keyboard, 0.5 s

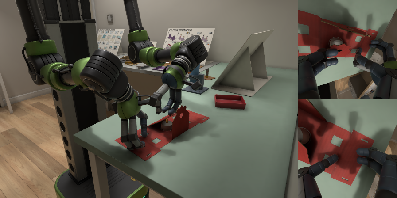R -27 316 461, 28 95 -14, -26 -6 -96, 40, tips 0 -29 130, 12 28 130, -12 28 130. L 34 265 536, -33 91 -25, -52 -40 -76, 40, tips 0 29 130, 12 -28 131, -12 -28 130. Base. Camera 322, -1 37 93, 100 3 0

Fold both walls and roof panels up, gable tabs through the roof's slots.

R> z3 L> a31 r16 w31 i7 e1 l6 x1
